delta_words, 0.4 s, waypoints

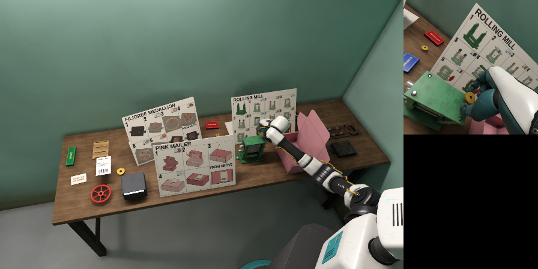R 377 1142 944, 0 100 1, -21 -1 98, 15, tips 17 26 124, 15 68 126, 7 44 74, -10 40 66, -21 40 59. Base. Camera 1319, 3 77 63, 100 -3 0

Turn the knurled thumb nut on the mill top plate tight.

R right 4 away 1 tipaway 0 open 1t498500500i500499499m500500500r500500500l500500500 B500500500
